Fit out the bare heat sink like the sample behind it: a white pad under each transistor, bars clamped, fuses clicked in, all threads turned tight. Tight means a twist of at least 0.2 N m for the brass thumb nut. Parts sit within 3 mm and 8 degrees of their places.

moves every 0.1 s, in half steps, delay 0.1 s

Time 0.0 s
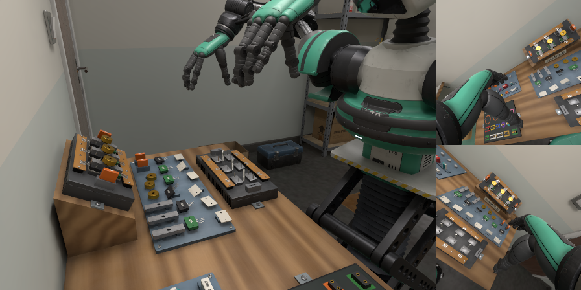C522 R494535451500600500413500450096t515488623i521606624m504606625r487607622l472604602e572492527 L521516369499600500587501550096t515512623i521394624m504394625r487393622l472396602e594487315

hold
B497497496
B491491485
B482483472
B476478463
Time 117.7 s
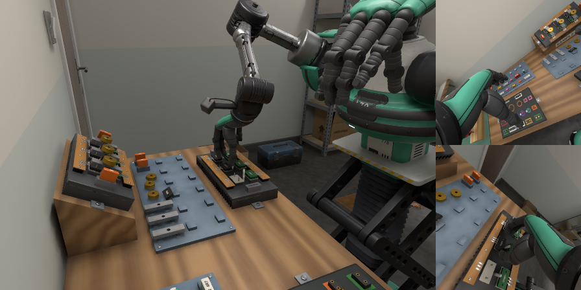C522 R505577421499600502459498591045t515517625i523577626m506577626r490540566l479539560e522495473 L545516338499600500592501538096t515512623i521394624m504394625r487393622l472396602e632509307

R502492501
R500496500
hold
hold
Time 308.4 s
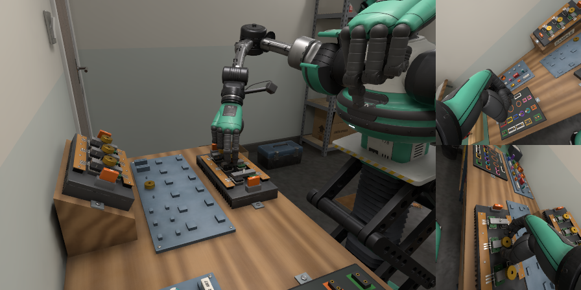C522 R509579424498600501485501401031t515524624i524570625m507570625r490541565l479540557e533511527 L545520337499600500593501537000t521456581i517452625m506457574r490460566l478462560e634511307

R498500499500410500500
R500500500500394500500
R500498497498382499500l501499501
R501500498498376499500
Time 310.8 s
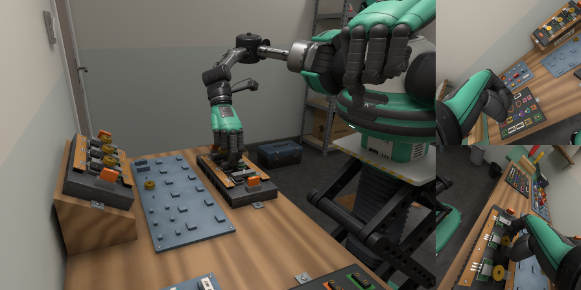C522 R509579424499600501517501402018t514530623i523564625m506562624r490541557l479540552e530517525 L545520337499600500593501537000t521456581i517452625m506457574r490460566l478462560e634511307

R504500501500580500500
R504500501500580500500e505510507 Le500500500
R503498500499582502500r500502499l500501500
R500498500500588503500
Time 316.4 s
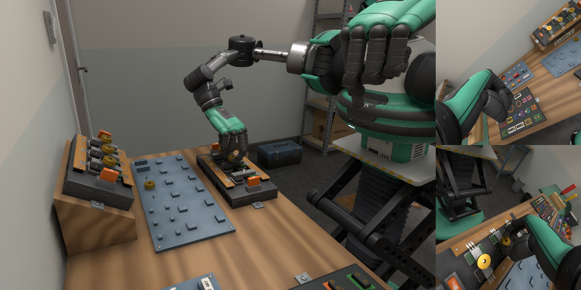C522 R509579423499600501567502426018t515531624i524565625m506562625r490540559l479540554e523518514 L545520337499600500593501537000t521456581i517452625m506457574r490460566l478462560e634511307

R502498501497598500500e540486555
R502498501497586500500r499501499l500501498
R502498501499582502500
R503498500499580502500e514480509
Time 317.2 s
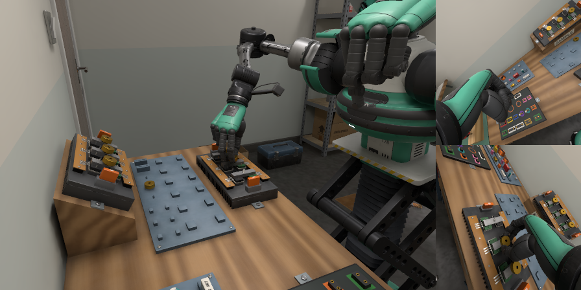C522 R509579424498600501445500416018t515530624i524564625m506562625r490542556l478542551e533512527 L545520338499600500593501537000t521456581i517452625m506457574r490460566l478462560e634511307

R500500497502606501500
R500500497502616501500
R500498497502622501500e448476372
R500498497502624501500
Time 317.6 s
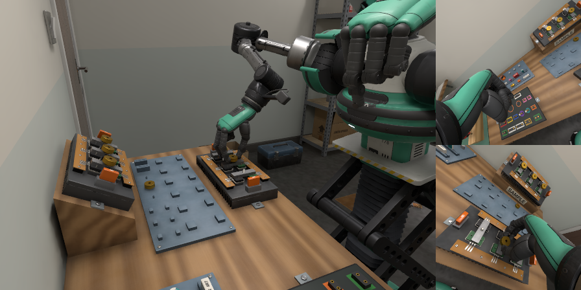C522 R509579424498600500403498475018t515530624i524564625m506562625r490542556l478542551e524508512 L545520338499600500593501537000t521456581i517452625m506457574r490460566l478462560e634511307

R500498497503624500500e468502376
R500500497503622500500t503514496i499495499m500496498r500501500e483486386
R500498497503604500500t501506498i500498499m500498499e502468408
R500498497503578500500t501500500i500501500m500501500r500499500e507466436
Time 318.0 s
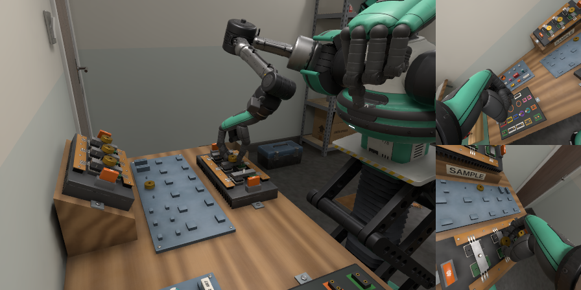C522 R510579423498600501419498558018t514529624i524563625m506562625r490542556l478542551e518506488 L545520337499600500593501537000t521456581i517452625m506457574r490460566l478462560e634511307

R500500500501528498500t501499500i500501500r500499500
R500498500501476498500t502498500i500502500m500501500
R499500502500428497500t501498500i500503500m500502500e508482543
R500500503498396499500t501496500i500504500m500504500
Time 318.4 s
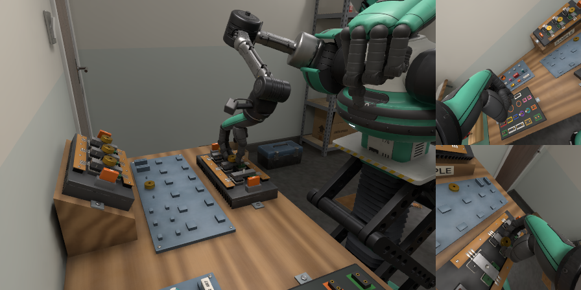C522 R509579423497600502435497576022t513527624i524565625m505564625r490542556l478542551e519501481 L545520337499600500593501537000t521456581i517452625m506457574r490460566l478462560e634510307

R503498503500380500500i500502500
R502496501500376500500m500502500
R502500501500376500500i500501500m500502500r500500503l500500503e535518626
R500500503500378500500m501502500r500499504l500499503
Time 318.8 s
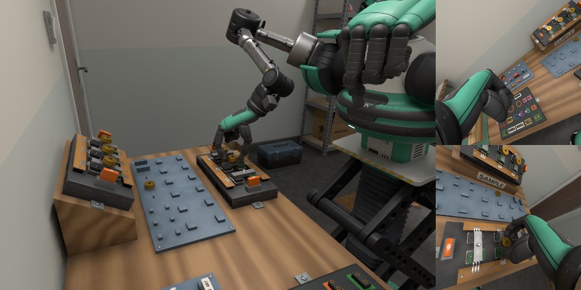C522 R509578423497600501400497505029t514524624i524568625m506567625r490542556l478542551e522500500 L545520337499600500593501537000t521456581i517452625m506457574r490460566l478462560e634511307

R502498501500388500500i500502500r500499507l501498506e546532610
R499498502500400500500l500499503
R499500502498408499500m500501500r500499504l500500503e533518554
R499502502498416499500r500500502l500500502
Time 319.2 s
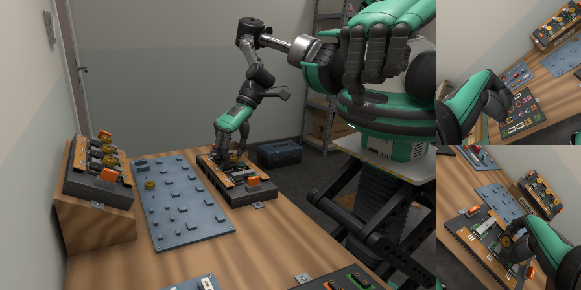C522 R509579424497600502427499432031t514524624i524570625m506569625r490541563l479540556e531505522 L545519338499600500593501537000t521456581i517452625m506457574r490460566l478462560e634510307

R497498500498424499500r500500502e510518519
R497498500498428499500e500536513
R498498499498426499500l500500501e489552504
R497498500498420499500e482556493 Le497500500
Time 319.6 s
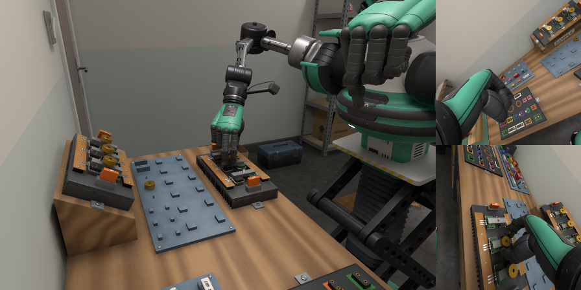C522 R509579424498600502476501403032t514523624i524570625m506570625r490540565l478540558e533509527 L545520337499600500593501537000t521456581i517452625m506457574r490460566l478462560e634511307

R499500502500418500500e476554479
R498500499500406500500l501499501
R501502498500390500500
R501500496498378499500
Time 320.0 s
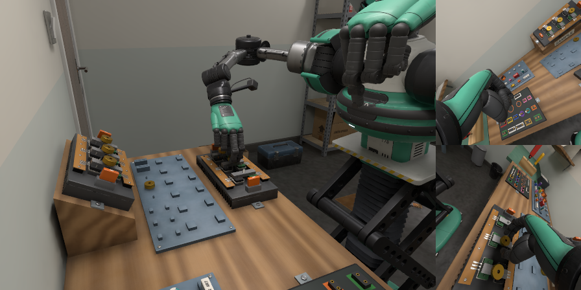C522 R509579424499600501536501407032t514523624i524570625m506570625r490540566l478540559e528519523 L545519338499600500593501537000t521456581i517452625m506457574r490460566l478462560e634511307

R500500497498376499500
R500500497500376500500e457504390
R501500498502376501500m500499500e468486392
R501498498503376503500t501504500i500497500m500495500
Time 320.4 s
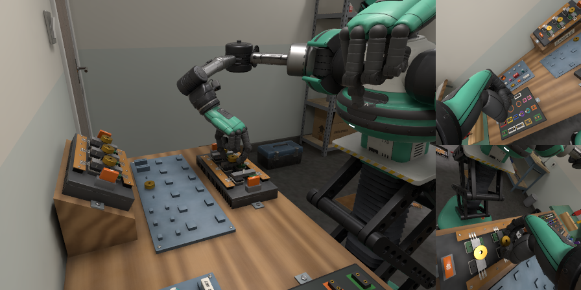C522 R509579423501600499595499468032t514523624i524570625m506570625r490540566l479539560e518522503 L545520337499600500593501537000t521456581i517452625m506457574r490460566l478462560e634511307

R500498500503376503500e488484403
R500500500502394501500i500497501m500495500e495478425
R499498502503420503500t500503501i500497501m500497500e500468448
R499500502503452503500i500496500
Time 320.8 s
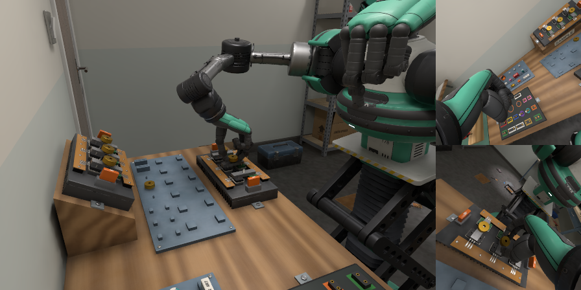C522 R510579423501600500587499550024t515527624i524567625m506565625r490540566l479539560e515519484 L545520337499600500593501537000t521456581i517452625m506457574r490460566l478462560e634511307

R499500502502478501500t500501500i500499500
Rt501505498i499496499m500497499r500500499l500500499
Rt501511496i499494498m500494497r500500497l500500497
Rt501515495i499491497m500492496l501500497
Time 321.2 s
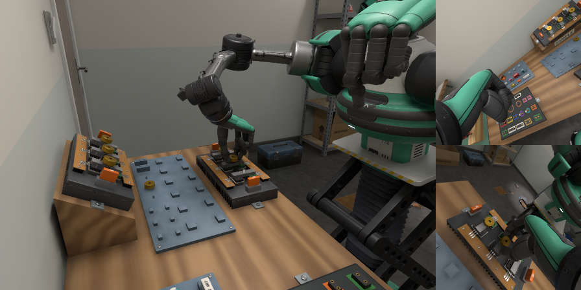C522 R510579423501600501574498568021t515529624i524565626m506564625r490540566l479539560e515517481 L545520337499600500593501537000t521456581i517452625m506457574r490460566l478462560e633511307

Rt501514496m500493497r500500497
Rt501514496i499492498m500492498r500500497l501501497
R499498502
Rr500500497l500500498
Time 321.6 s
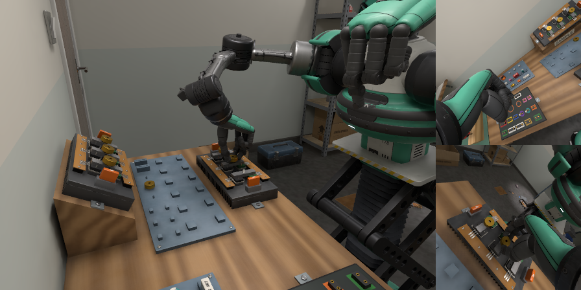C522 R510579423501600502574498568018t515530624i524564625m507562625r490540561l479540555e515517480 L545520337499600500593501537000t521456581i517452625m506457574r490460566l478462560e633511307

Rm499492497r500500497l500500498
hold
hold
R499498502500526500500i499493498m500493497r499501498l500501498e501496511
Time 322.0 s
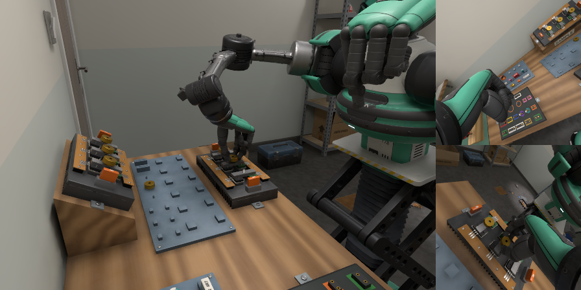C522 R510579423501600502574498567018t515530624i524563625m506562625r491540558l479540553e515517481 L545520337499600500593501537000t521456581i517452625m506457574r490460566l478462560e633511307

R499498502500554500500
R499498502499586502500
R499500502499608502500t503513497r500502499l500501499e506502573
R499498502500622500500
